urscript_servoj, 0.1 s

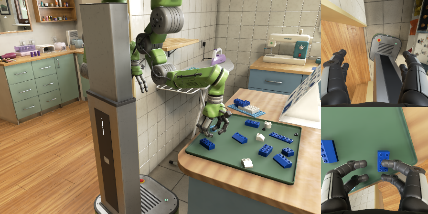R joints 92 -50 76 79 131 133 -127, 71 -479 54, 1 0 -100, -97 24 -1, 29, tips 19 -22 130, 18 22 131, -18 22 131, -18 -22 131. L joints 1 -57 30 139 119 148 -141, 192 200 78, 0 0 -100, 18 -98 0, 126, tips 18 74 147, 18 -74 147, -18 -74 147, -18 74 147. Torso joints 756. Base. Camera -705 -986 549, 63 68 -38, 73 -69 -1
servoj([1.6095, -0.8776, 1.3332, 1.3822, 2.2911, 2.3248, -2.2196]) # right
rq_move(197) # right
set_thumb([0.019, -0.022, 0.130]) # right
set_index([0.018, 0.022, 0.131]) # right
set_middle([-0.018, 0.022, 0.131]) # right
set_ring([-0.018, -0.022, 0.131]) # right
servoj([0.0137, -0.9918, 0.5290, 2.4331, 2.0832, 2.5879, -2.4636]) # left
rq_move(0) # left
set_thumb([0.018, 0.074, 0.147]) # left
set_index([0.018, -0.074, 0.147]) # left
set_middle([-0.018, -0.074, 0.147]) # left
set_ring([-0.018, 0.074, 0.147]) # left
set_torso([0.756])
set_base([0.000, 0.000, 0.0000])

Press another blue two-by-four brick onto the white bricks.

servoj([1.6898, -0.8794, 1.3164, 1.3795, 2.3052, 2.2854, -2.2680]) # right
rq_move(198) # right
set_thumb([0.018, -0.022, 0.131]) # right
set_base([0.000, 0.000, 0.0001])
